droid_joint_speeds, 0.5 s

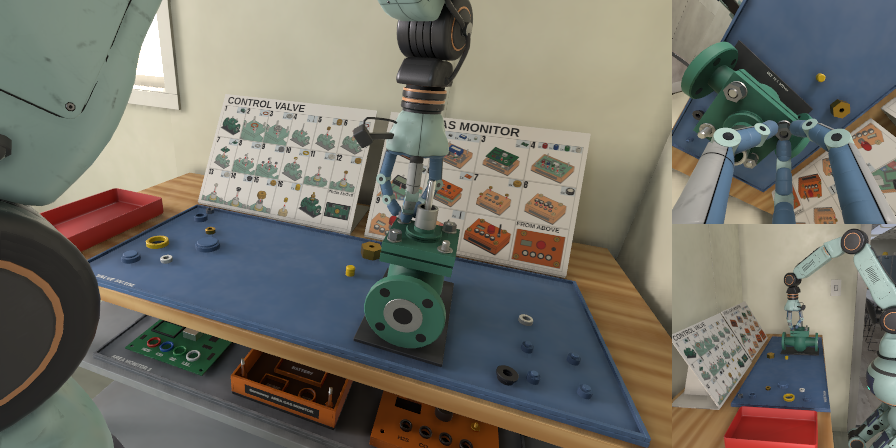R joints 20 17 99 3 57 -35, 445 -163 1027, 0 0 -100, 97 23 0, 16, tips 0 -17 147, 14 8 147, -13 7 146. Torso joints 270. Base. Camera -106 -242 1238, 86 30 -41, 36 -93 6

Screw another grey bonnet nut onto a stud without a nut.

[0.00, 0.00, 0.00, 0.01, 0.00, 1.30, 1.00, 0.000, 0.012, -0.006, -0.018, -0.010, -0.011, 0.017, -0.009, -0.009, 0.000, 0.000, 0.000, 0.000]
